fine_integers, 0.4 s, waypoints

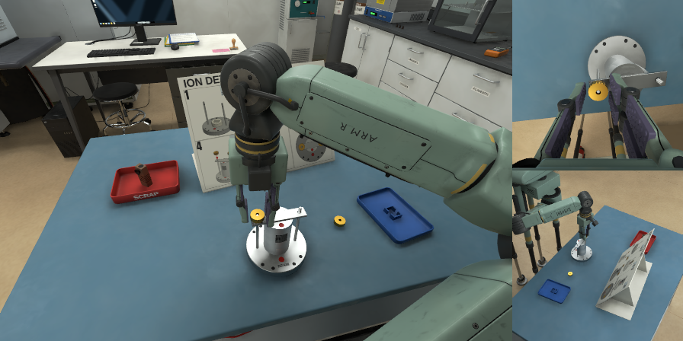R 539 -60 135, 0 0 -100, -7 -100 0, 32. Base. Head -9 40. Camera 240 -13 489, 76 -11 -64, -15 -99 0
53894,-5978,13505,-31393,1057,14,3237,0,0,0,-1505,6988

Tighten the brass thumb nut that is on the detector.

53843,-5973,13473,-29216,-11573,13,3240,-6,-16,-1,-1488,6990
